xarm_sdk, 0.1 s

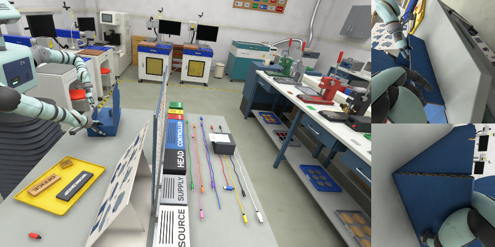R 539 -96 871, 65 1 -76, -3 100 -1, 4, tips 11 29 104, 16 45 103, 4 47 104. L 366 195 899, 29 6 -96, -36 93 -5, 43, tips 13 -1 100, 13 -77 101, 6 -36 62. Base. Camera 921 -1039 1538, 7 86 -51, 99 -2 11
right.set_servo_cartesian([539.0, -96.4, 871.3, -179.4, 40.3, -178.1])
right.set_gripper_position(43)
right.move_thumb(11.3, 29.5, 103.6)
right.move_index(16.1, 45.2, 103.5)
right.move_middle(4.0, 47.1, 104.0)
left.set_servo_cartesian([366.4, 194.7, 898.7, -177.2, 16.7, -158.2])
left.set_gripper_position(453)
left.move_thumb(12.6, -1.3, 100.1)
left.move_index(12.9, -77.5, 100.7)
left.move_middle(5.5, -36.4, 61.9)
base.move(0.0, 0.0, 0.0)

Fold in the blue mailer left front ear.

right.set_servo_cartesian([540.0, -95.3, 865.0, -179.7, 41.8, -178.3])
right.set_gripper_position(0)
right.move_thumb(16.1, 54.0, 92.1)
right.move_index(16.7, 33.9, 98.2)
right.move_middle(4.1, 41.4, 101.2)
left.set_servo_cartesian([377.7, 200.8, 869.4, -179.3, 19.5, -161.8])
left.set_gripper_position(455)
left.move_thumb(13.3, -1.4, 99.9)
left.move_index(13.0, -77.4, 100.8)
left.move_middle(5.5, -37.1, 61.5)
